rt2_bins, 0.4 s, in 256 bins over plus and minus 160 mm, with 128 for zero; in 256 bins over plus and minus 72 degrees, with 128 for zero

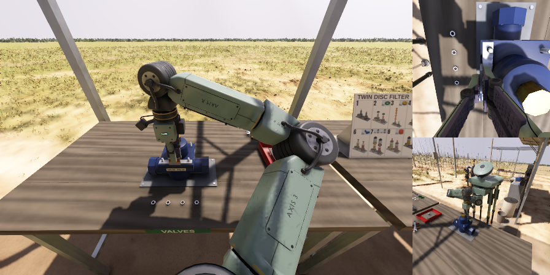R 582 104 147, 0 0 -100, 100 0 0, 3. Base. Camera 244 -1 465, 81 -1 -58, -1 -100 0

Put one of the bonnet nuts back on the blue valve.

0 128 128 127 128 128 128 216 128 128 128
